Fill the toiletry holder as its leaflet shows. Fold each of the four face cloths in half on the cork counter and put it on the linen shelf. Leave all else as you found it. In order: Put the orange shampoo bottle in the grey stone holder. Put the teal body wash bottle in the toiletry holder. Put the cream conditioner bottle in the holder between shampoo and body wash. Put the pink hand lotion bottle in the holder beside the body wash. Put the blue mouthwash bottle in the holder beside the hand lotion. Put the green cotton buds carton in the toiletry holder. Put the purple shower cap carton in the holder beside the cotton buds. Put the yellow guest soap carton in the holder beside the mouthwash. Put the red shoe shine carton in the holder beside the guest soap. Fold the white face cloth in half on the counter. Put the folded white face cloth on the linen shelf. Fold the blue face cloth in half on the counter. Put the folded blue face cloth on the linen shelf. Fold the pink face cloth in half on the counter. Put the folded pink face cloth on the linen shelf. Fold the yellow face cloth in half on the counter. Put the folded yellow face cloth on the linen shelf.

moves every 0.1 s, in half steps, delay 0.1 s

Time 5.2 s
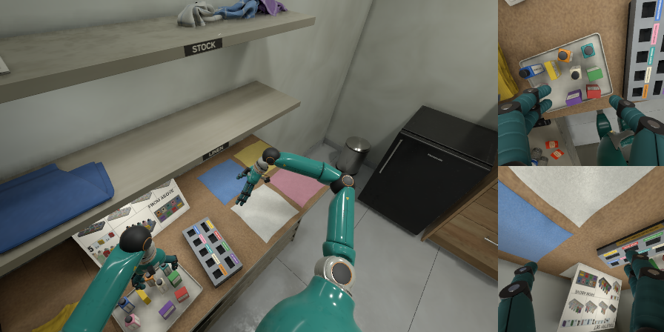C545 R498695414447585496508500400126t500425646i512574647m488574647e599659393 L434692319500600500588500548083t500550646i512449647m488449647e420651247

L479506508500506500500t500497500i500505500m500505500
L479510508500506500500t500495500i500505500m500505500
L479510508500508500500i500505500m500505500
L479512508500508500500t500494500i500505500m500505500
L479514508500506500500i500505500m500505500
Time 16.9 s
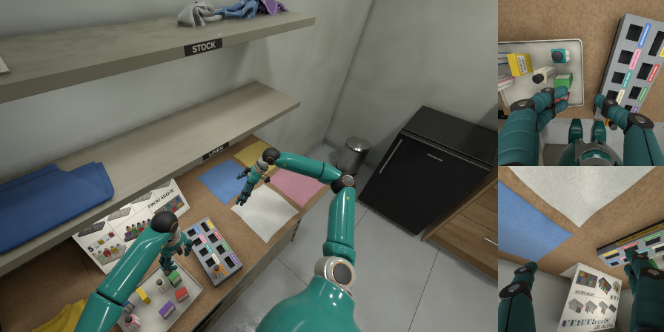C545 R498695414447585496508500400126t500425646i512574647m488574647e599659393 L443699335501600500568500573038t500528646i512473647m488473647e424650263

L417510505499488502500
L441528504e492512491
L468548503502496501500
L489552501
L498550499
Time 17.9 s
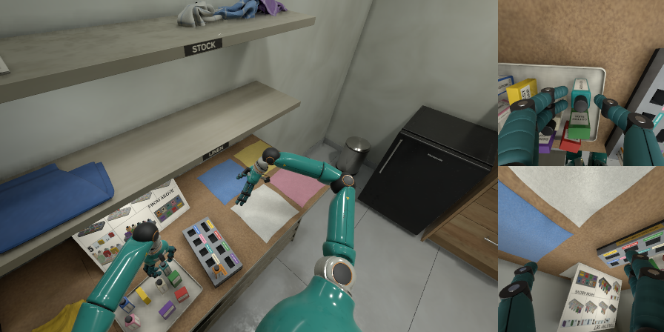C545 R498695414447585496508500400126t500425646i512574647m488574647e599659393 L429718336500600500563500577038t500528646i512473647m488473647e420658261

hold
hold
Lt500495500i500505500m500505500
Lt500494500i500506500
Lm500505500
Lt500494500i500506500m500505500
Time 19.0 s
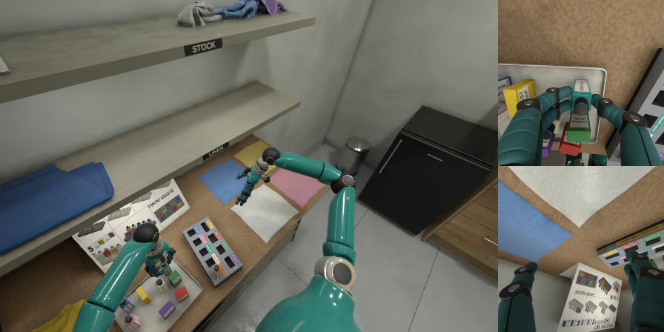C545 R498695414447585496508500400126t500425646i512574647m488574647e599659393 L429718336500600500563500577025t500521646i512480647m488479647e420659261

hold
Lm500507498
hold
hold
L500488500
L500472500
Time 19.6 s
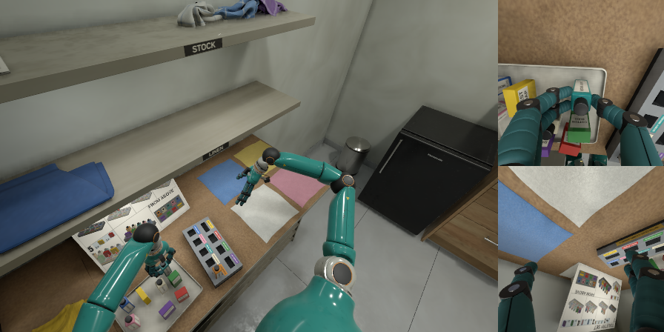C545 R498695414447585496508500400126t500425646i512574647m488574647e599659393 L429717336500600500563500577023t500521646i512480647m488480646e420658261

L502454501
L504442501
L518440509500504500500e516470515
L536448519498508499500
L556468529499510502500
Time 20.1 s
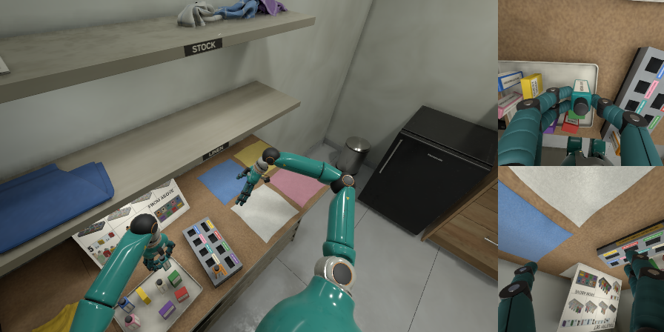C545 R498695413447585496508500400126t500425646i512574647m488574647e599658393 L433703338500600500565500576023t500521646i512480647m488480646e423652264

L569488537500512500500
L574500540500514500500
L574502538500514500500
L574500538500514500500e530490546
L572502538501514498500e534488547
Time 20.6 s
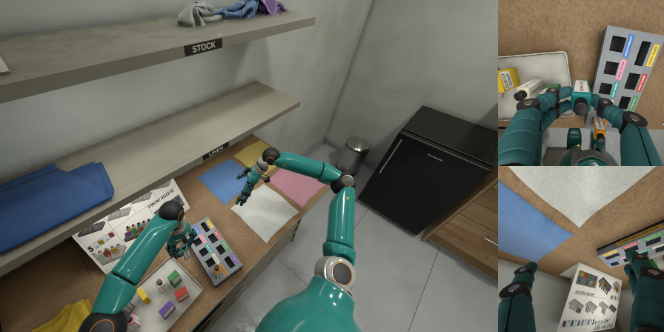C545 R498695414447585496508500400126t500425646i512574647m488574647e599658393 L453702348500600500574500567023t500521646i512480647m488480646e430650277

L563512533501512498500e527500543
L550524527500510500500
L527530516
L509528505
L500518500
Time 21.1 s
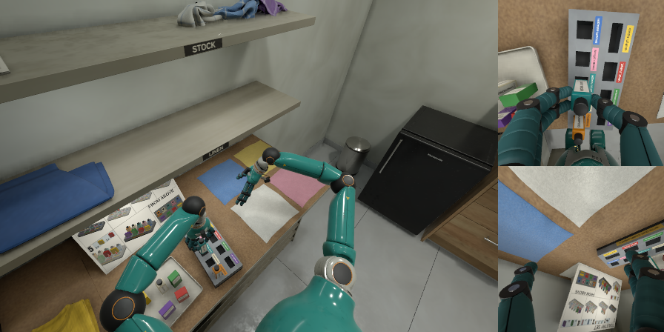C545 R498695414447585496508500400126t500425646i512574647m488574647e599658393 L464708354500600500579500561023t500521646i512480647m488480646e435652285

hold
hold
hold
L500502500
L500504500
L500510500
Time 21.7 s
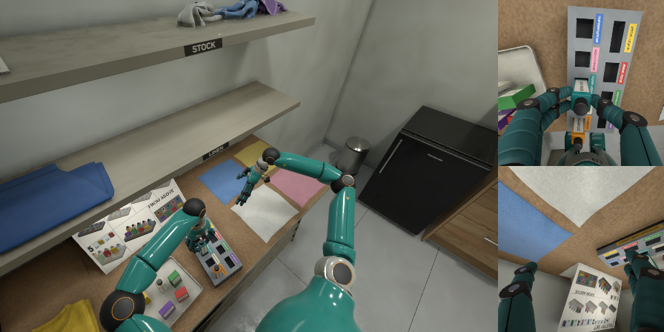C545 R498695414447585496508500400126t500425646i512574647m488574647e599658393 L464709354500600500579500561023t500521646i512480647m488480646e434652285

L500514500
L500516500
L500518500
L500520500
L500520500
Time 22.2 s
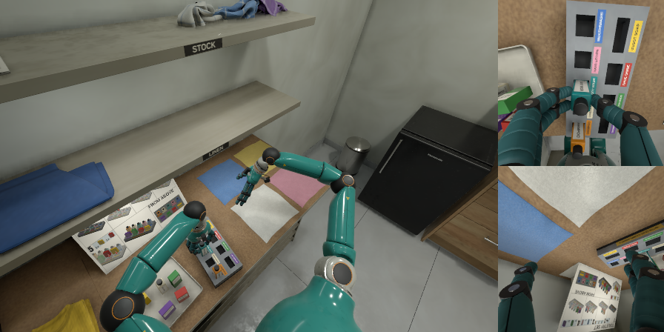C545 R498695414447585496508500400126t500425646i512574647m488574647e599658393 L464714354500600500579500562023t500521646i512480647m488480646e433654285

L500518500
L500512500
hold
L500502500
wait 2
L500502500t500495498i500504499m500503499
Lt500501500i500501500m500501500
Lt500502500i500499500m500498500
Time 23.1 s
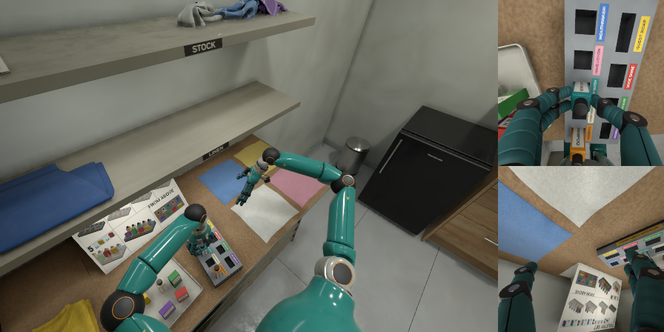C545 R498695413447585496508500400126t500425646i512574647m488574647e599658393 L464716354500600500579500561025t500522645i512480647m488479646e433656285

Lt500503500i500497500m500497500
Lt500503500i500496500m500496500
Lt500505500i500494500m500495500
Li500496500m500497500
Lm500498500
hold
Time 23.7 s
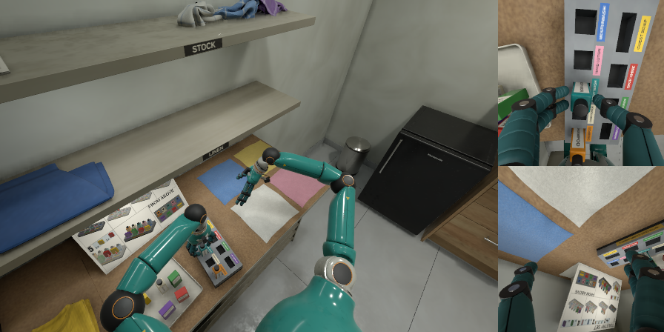C545 R498695414447585496508500400126t500425646i512574647m488574647e599658393 L464716354500600500579500561037t500527646i512474647m488474646e433656285

hold
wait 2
L500488500
L500474500
L500458500
L500448500
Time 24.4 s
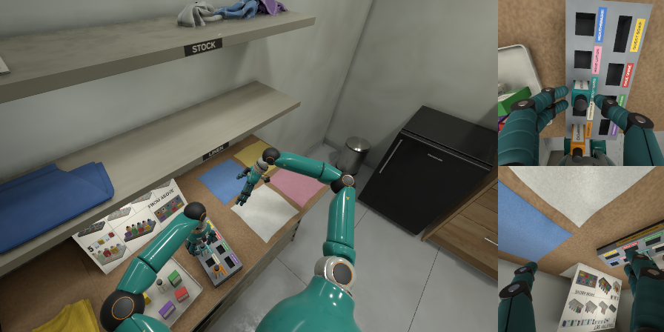C545 R498695414447585496508500400126t500425646i512574647m488574647e599658393 L464711354500600500579500561037t500528646i512473647m488474646e434654285

L497440495e509472490
L492438491500502500500e506472485
L485456487500514500500e499482483
L482480482500528500500
L478494477500534500500
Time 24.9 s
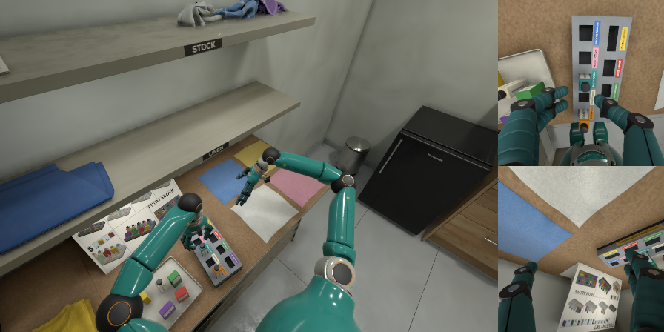C545 R498695414447585496508500400126t500425646i512574647m488574647e599658393 L461699351500600500585500553037t500528646i512473647m488474646e434649281

L474500476500536500500
L474500474500536500500
L474500474500534500500
L473500471500534500500
L473502471500536500500
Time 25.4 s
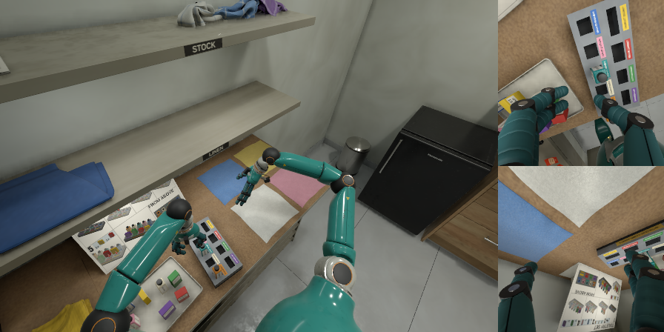C545 R498695414447585496508500400126t500425646i512574647m488574647e599658393 L454698344500600500597500522037t500528646i512473647m488474646e428651274

L472502473500536500500
L472500473500534500500
L473500471500534500500e486502469
L473500471500534500500
L472498473500534500500
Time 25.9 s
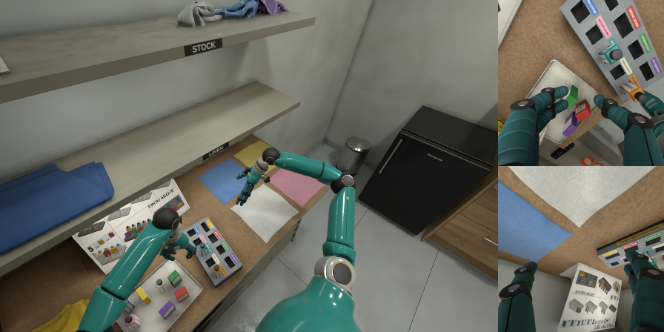C545 R498695414447585496508500400126t500425646i512574647m488574647e599659393 L447699336500600501599500489037t500528646i512473647m488474646e424653265

L472500473498536501500t500501500i500499500m500499500
L473500471499536502500
L473500471500534500500
L472500473500534500500
L474500474500536500500
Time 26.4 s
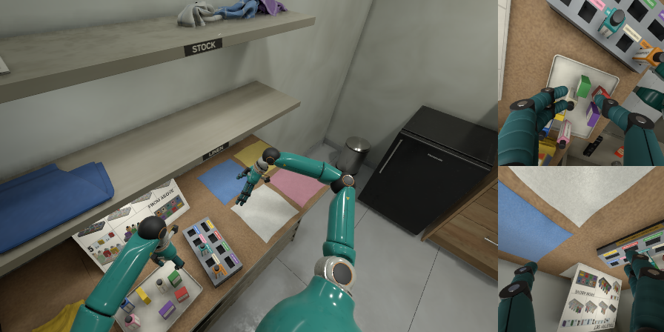C545 R498695413447585496508500400126t500425646i512574647m488574647e599659393 L439699329500600500590500457039t500529646i512473647m488473647e420656258

L474500474500536500500
L472502473500534500500
L476504474500534500500e494504471
L479508477498534499500e497500476
L484524483498524499500e493510479
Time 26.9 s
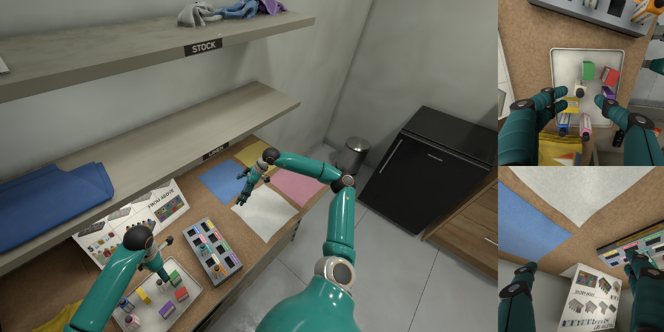C545 R498695413447585496508500400126t500425646i512574647m488574647e599658393 L433699322500600500572500430039t500529646i512473647m488473647e418657250

L487542488500512500500
L492552493
L497552497
L500550500
L500544500
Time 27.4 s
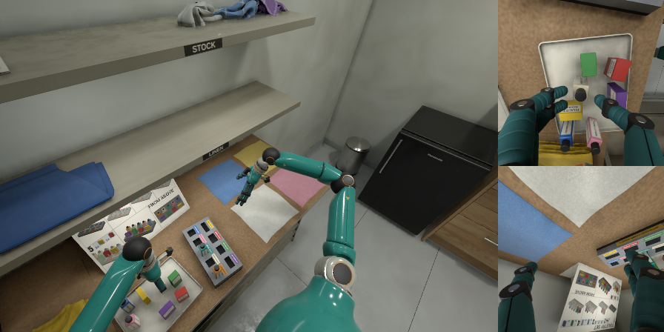C545 R498695414447585496508500400126t500425646i512574647m488574647e599658393 L431712320500600500568500427039t500529646i512473647m488473647e416663247

L500534500
L500524500
L500514500
hold
hold
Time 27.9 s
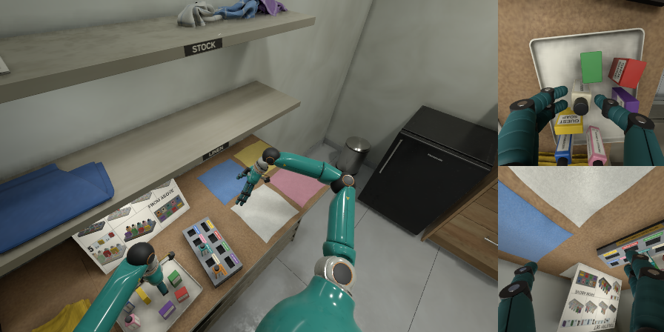C545 R498695414447585496508500400126t500425646i512574647m488574647e599658393 L431718320500600500568500427039t500529646i512473647m488473647e415665247

hold
Lt500495500i500506500m500505500
hold
Lt500495500i500506500m500505500
Lt500495500i500506500m500505500
Lt500495500i500506500m500505500
Lt500495500i500506500m500505500
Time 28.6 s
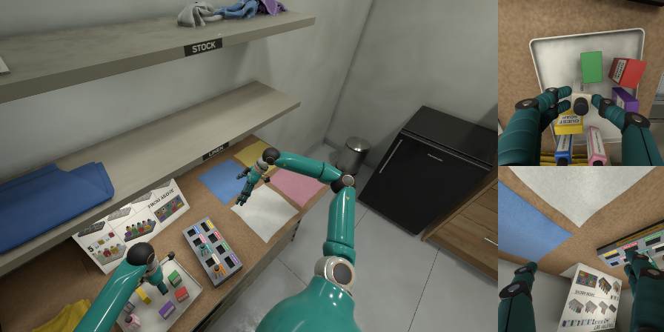C545 R498695414447585496508500400126t500425646i512574647m488574647e599658393 L431718320500600500568500427026t500522646i512480647m488479647e415665247

Lt500498499i500502499m500501499
Lt500494498i500504498m500503499
Lt500491496i500507497m500506498
hold
Lt500491497i500508498m500507498
hold
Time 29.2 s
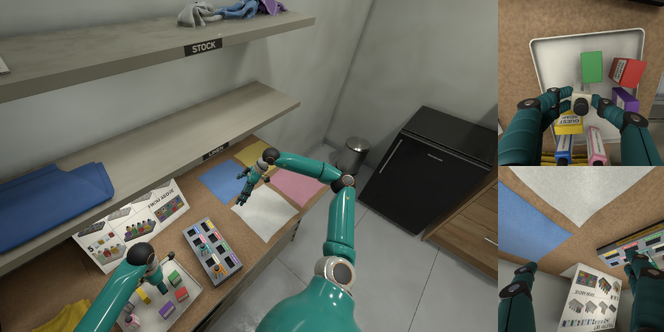C545 R498695414447585496508500400126t500425646i512574647m488574647e599658393 L431718320500600500568500427024t500521645i512481647m488480647e415665247

hold
L500486500
L500468500
L500450500
L500438500e509472505
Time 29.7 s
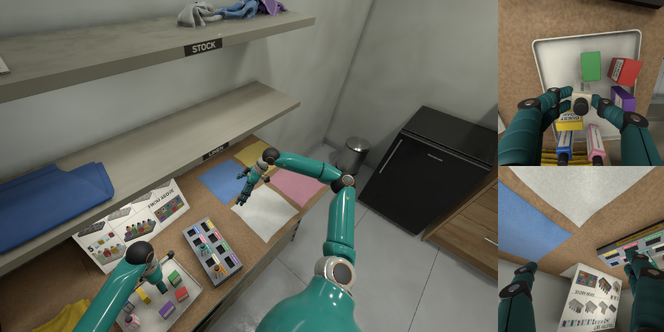C545 R498695414447585496508500400126t500425646i512574647m488574647e599658393 L431714320500600500568500427024t500521645i512481647m488480647e416663247

L500432500e511468505
L502430501
L507428504
L512428508500498500500
L518450509500486500500
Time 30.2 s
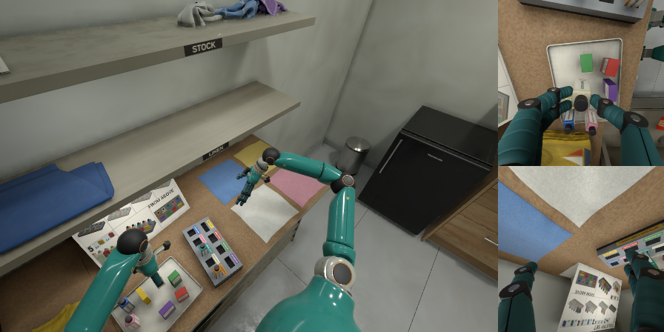C545 R498695414447585496508500400126t500425646i512574647m488574647e599659393 L432695321500600500568500427024t500521645i512481647m488480647e419656250

L521478512499472502500
L525494514500466500500
L529498517500464500500
L532500518500464500500e511484520
L534500518500464500500
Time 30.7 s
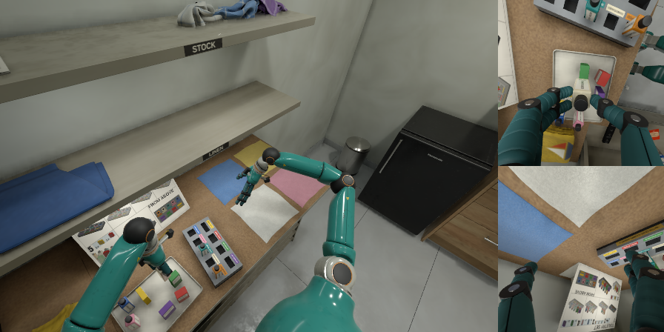C545 R498695414447585496508500400126t500425646i512574647m488574647e599659393 L438690324500600500585500448024t500521645i512481647m488480647e421652255

L534500518500466500500
L534500520500466500500
L534500518500464500500
L534500518501464498500
L534500518501466498500
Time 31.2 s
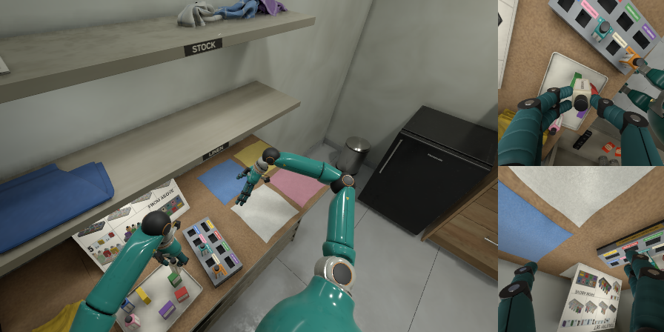C545 R498695414447585496508500400126t500425646i512574647m488574647e599659393 L448690329500600500598500479024t500521645i512481647m488480647e424650261

L534500518500466500500
L534500518500464500500
L534500520500464500500e519480522
L534498520500464500500
L534498518500464500500
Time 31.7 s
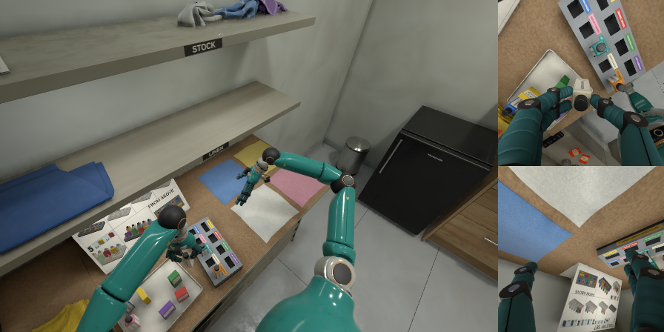C545 R498695414447585496508500400126t500425646i512574647m488574647e599658393 L457690335500600500599500512024t500521645i512481647m488480647e428645268

L534500518500466500500
L532500518500466500500
L532502518500464500500
L532502518500464500500
L529506517500466500500
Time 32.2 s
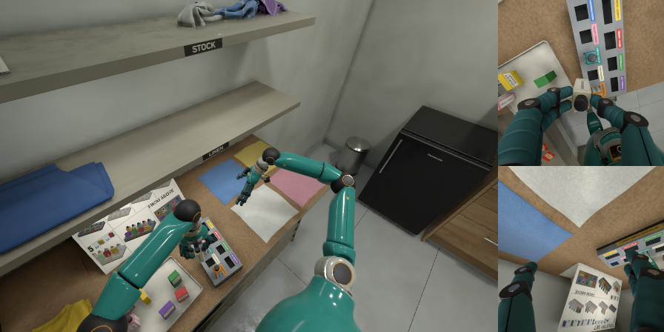C545 R498695414447585496508500400126t500425646i512574647m488574647e599658393 L466690340500600500590500544024t500521645i512481647m488480647e433643274

L525512514500468500500
L520530510500478500500
L518548509502490499500
L509562505501496498500e495516509
L504564501
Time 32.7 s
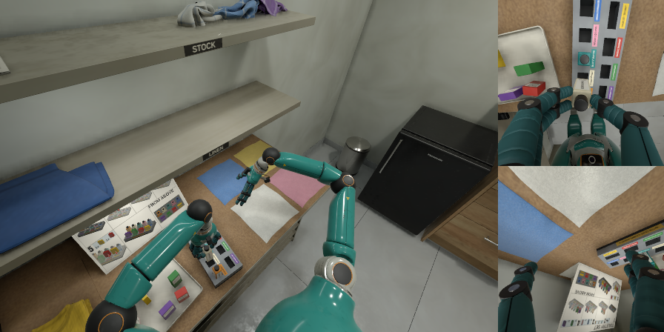C545 R498695414447585496508500400126t500425646i512574647m488574647e599659393 L472698343500600500579500561024t500521645i512481647m488480647e434645278

L500552500
L500536500
L500518500
L500506500
hold
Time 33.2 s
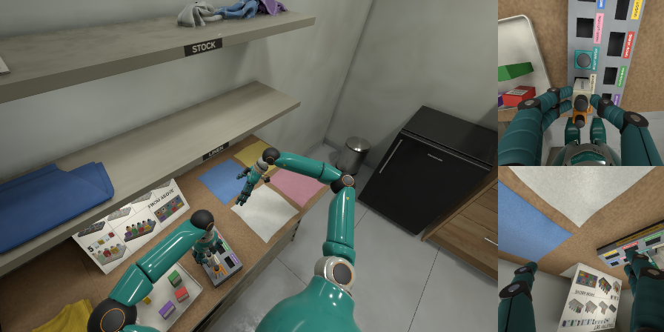C545 R498695414447585496508500400126t500425646i512574647m488574647e599659393 L472709343500600500579500561024t500521645i512481647m488480647e433648279

hold
L500502500
L498504499
L498510499
L500514500
L500518500
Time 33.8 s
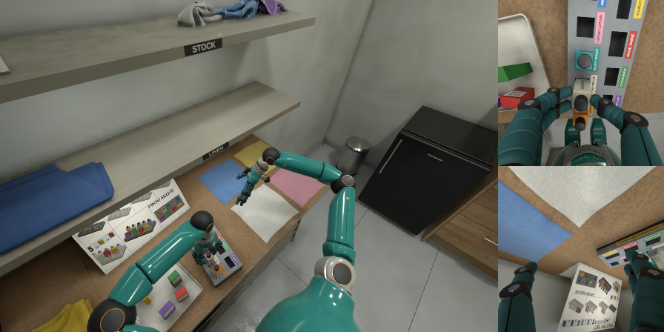C545 R498695414447585496508500400126t500425646i512574647m488574647e599659393 L472711343501600500579500561024t500521645i512481647m488480647e432649279

L500518500
L500516500
L500514500
hold
hold
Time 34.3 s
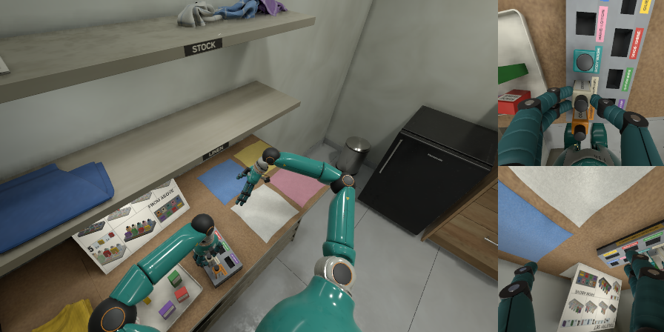C545 R498695413447585496508500400126t500425646i512574647m488574647e599659393 L472714343500600500579500561023t500521645i512481647m488480646e432650279

hold
Lt500496499i500504499m500503499
Lt500501500i500501500m500501500
Lt500501500i500498500m500498500
Lt500502500i500497500m500497500
Lt500503500i500496500m500495500
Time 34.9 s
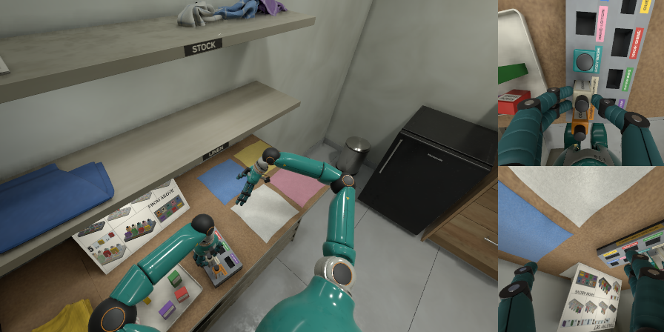C545 R498695414447585496508500400126t500425646i512574647m488574647e599659393 L472714343500600500579500561027t500523645i512479647m488478646e431651279

Lt500505500i500493500m500495500
hold
Li500496500
hold
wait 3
L500488500i500500499
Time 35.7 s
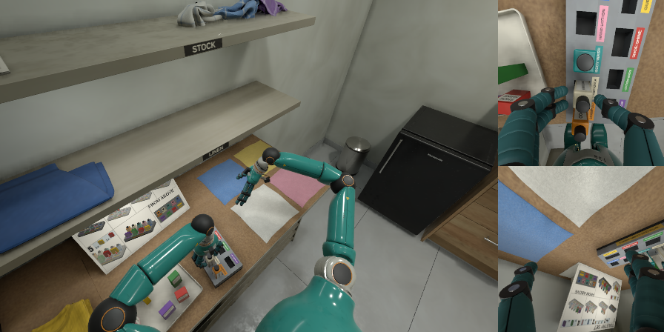C545 R498695414447585496508500400126t500425646i512574647m488574647e599659393 L472714343500600500579500561038t500528646i512473647m488474647e431651279

L500474500
L500458500
L496448499
L486442490e504474480
L472446475499502502500e494476465
